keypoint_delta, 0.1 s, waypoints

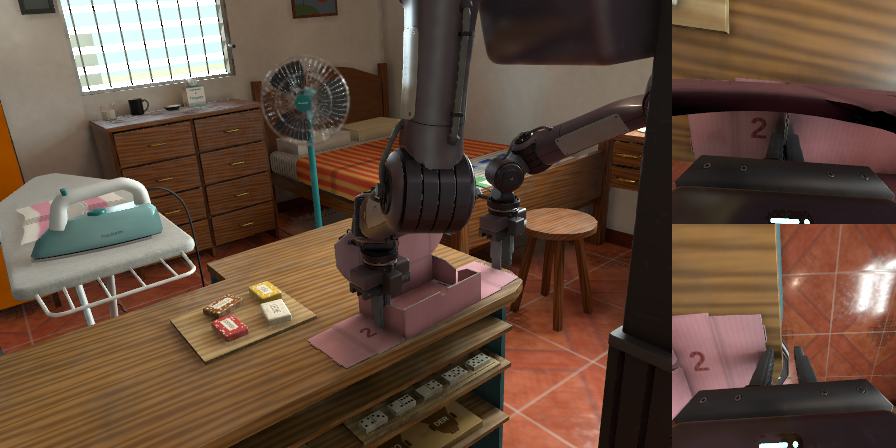R 336 541 1123, -1 100 0, 80 1 60, 28. L 42 537 902, -3 100 4, 80 0 59, 2. Base. Camera 553, -3 35 94, 100 9 0

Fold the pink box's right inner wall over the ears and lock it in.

R494499497497501495503501502 L502508498496500497503500503 B500500500
